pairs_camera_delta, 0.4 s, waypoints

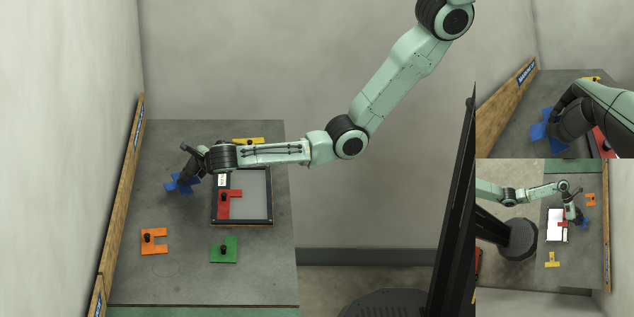R -159 52 2147, -59 58 56, 23 -55 80, 5, tips 20 38 149, 22 71 150, 8 53 80, -13 49 72. Camera 1344, 0 -82 -57

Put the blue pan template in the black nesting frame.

position x=+79 y=-23 z=+10 rotation rx=-0.6 ry=-21.9 rz=-15.3 grip=-5 thumb thumb_x=+0 thumb_y=+5 thumb_z=-1 index index_x=+0 index_y=-5 index_z=-1 middle middle_x=+0 middle_y=+0 middle_z=+1 ring ring_x=+0 ring_y=-1 ring_z=+0
